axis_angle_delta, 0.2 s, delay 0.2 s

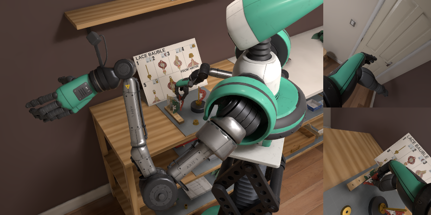R 396 -341 932, 8 1 -100, 98 -16 8, 0, tips 15 41 124, 24 52 125, 6 53 125, -10 43 56, -22 41 51. L 479 411 1441, 95 -9 -31, -6 -99 10, 96, tips 15 12 123, 21 -106 124, 4 -106 125, -13 -107 122, -28 -104 102. Base. Camera -84 892 1875, 35 -72 -60, -92 -39 -6

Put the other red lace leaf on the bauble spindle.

right position: -0.4 -0.7 0.2; rotation: -0.01 0.00 1.00 17.9; thumb: 0.2 1.9 -0.8; index: -0.2 -1.0 -0.4; middle: 0.0 -0.8 -0.4; ring: 0.0 0.0 0.0; little: 0.0 0.0 0.0
left position: 0.0 0.0 0.0
